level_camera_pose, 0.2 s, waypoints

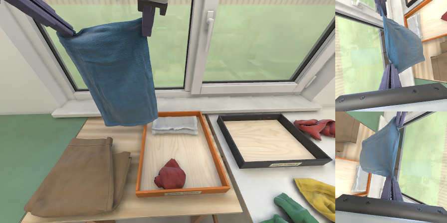R -56 47 390, -23 69 68, -3 -71 71, 3. L -268 46 380, 19 69 70, 3 71 -71, 3. Base. Head 0 41. Camera 529, 0 66 75, 100 0 0
R486512347477569568497429571003 L433511345519569570503571429003 B500500500 E500500

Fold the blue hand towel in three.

R486512347477569568497429571000 L433511345518569570503571429000
